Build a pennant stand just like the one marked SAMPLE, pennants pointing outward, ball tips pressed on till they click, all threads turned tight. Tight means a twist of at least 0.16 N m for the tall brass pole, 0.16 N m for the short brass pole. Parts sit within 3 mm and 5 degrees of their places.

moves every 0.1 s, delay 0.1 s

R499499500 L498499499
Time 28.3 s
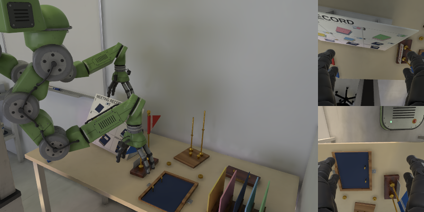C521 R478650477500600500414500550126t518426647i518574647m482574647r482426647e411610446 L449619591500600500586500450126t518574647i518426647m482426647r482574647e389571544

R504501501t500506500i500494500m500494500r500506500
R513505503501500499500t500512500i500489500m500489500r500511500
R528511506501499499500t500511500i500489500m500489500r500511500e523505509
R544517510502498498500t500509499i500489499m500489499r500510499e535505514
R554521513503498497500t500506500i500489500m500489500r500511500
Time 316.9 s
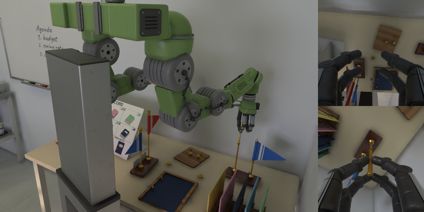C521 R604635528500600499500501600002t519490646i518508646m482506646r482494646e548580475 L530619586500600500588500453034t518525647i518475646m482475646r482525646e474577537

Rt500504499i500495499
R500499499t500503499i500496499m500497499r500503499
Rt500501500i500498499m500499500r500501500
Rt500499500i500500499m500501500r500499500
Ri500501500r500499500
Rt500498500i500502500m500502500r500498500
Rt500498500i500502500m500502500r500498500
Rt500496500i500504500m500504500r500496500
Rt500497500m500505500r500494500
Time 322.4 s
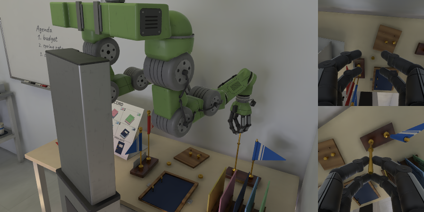C521 R596635525500600501551501414002t518491647i518509647m482506646r482494646e541578470 L531618586500600500588500453034t518525647i518475646m482475646r482525646e474577537

R499499500500504500500
hold
hold
R499499499499500500500t500505498i499493497m500495498r500505498
R499499499499498500500t500501500i500499500m500499500r500501500
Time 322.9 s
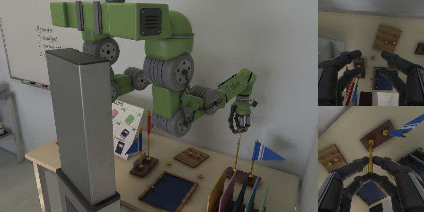C521 R596635526500600501542501409002t518491647i518509647m482506646r482494646e541577470 L531619586500600500588500453034t518525647i518475646m482475646r482525646e474577537

R499499498499489499500t500499500i500501500m500501500r500499500
R501499496499477500500t500498500i500501500m500502500r500498500
R502500494500463500500t500498499i500502499m500502499r500498499
R504499493500452500500t500497500i500502500m500503500r500497500
R505500493500445500500t500495500i500507499m500507500r500493500
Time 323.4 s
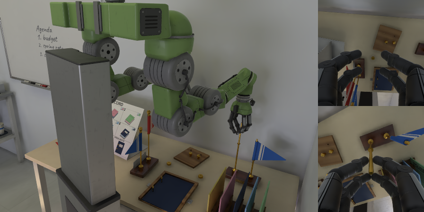C521 R597634525500600500567500426007t518489647i518511648m482508646r482492646e541578470 L531619586500600500588500453034t518525647i518475646m482475646r482525646e474577537

R508499496500441500500i500505500m500507501e508511503 Le502499501
R508500498499440500500i500503499r500495500
R508500500499439501500
R509498501500439501500m500502500
R508499502500440500500
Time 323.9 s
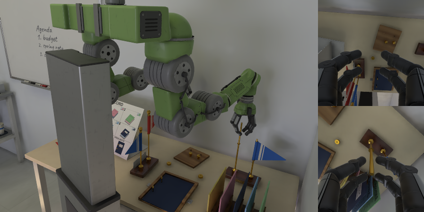C521 R601635523500600500598500521016t518484647i518516647m482515647r482485646e544583471 L531618586500600500588500453034t518525647i518475646m482475646r482525646e474577537

R506499504500440500500
R504500506500439500500
R503499508500439500500
R501499508500440500500
R499499508500440500500
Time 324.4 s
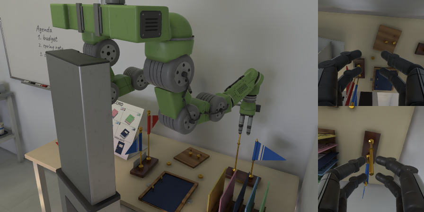C521 R604635526500600500528500596016t518484647i518516646m482516646r482485646e548585474 L531618586500600500588500453034t518525647i518475646m482475646r482525646e474577537

R497500508500440500500
R495499508500439500500
R494499507500439500500
R493499505500440500500
R491500503500440500500
